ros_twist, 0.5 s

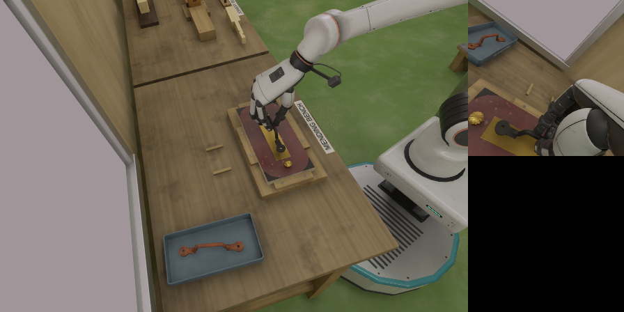R 431 -353 116, -1 0 -100, 92 -39 -1, 4, tips 20 52 177, 33 77 179, 9 79 178, -15 61 80, -31 59 73. Base. Camera 808 81 754, -27 -51 -81, -82 56 -8

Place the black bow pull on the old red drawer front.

twist: {linear: {x: 0.000, y: 0.000, z: -0.020}, angular: {x: 0.00, y: 0.00, z: 0.01}}
gripper: {position: 0.000}
thumb: {thumb_x: 0.000, thumb_y: 0.000, thumb_z: 0.000}
index: {index_x: 0.000, index_y: 0.000, index_z: 0.000}
middle: {middle_x: 0.000, middle_y: 0.000, middle_z: 0.000}
ring: {ring_x: 0.000, ring_y: 0.000, ring_z: 0.000}
little: {little_x: 0.000, little_y: 0.000, little_z: 0.000}
cmd_vel: {linear: {x: 0.000, y: 0.000}, angular: {z: 0.000}}
